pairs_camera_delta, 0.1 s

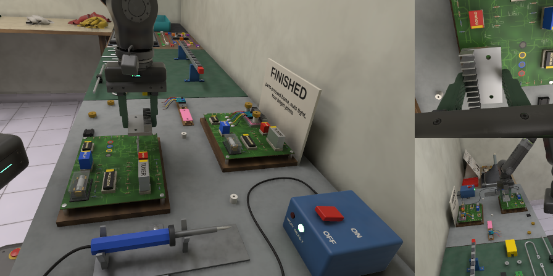R -145 -37 565, -7 86 51, -97 5 -23, 47. Base. Camera 361, 7 -86 -51

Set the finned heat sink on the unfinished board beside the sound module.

position x=+0 y=+4 z=+3 rotation rx=+0.1 ry=+0.0 rz=-0.3 grip=-10 | base forward=+0 left=+0 turn_left=+0.0
